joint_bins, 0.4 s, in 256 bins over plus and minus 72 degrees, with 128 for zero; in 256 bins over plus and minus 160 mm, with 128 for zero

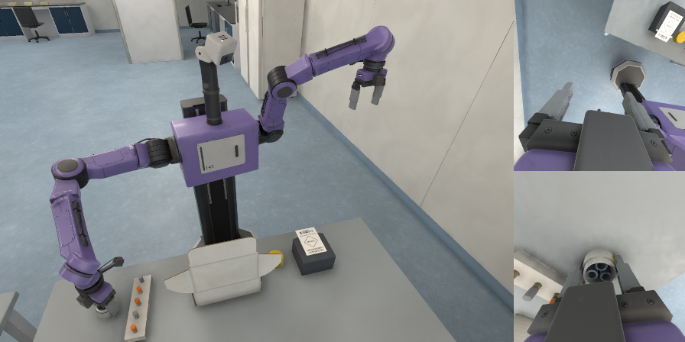R joints 135 78 29 92 -57 -86 80, 462 -509 19, 0 0 -100, -73 -68 0, 57. L joints 153 -11 -80 74 84 -140 -14, 332 499 473, 0 0 -100, 0 -100 0, 94. Torso joints 676. Base. Camera 1037 -238 867, -73 32 -60, 40 92 0

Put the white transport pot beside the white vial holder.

128 128 128 128 128 128 128 211 128 128 128 128 128 128 128 255 128 128 128 128
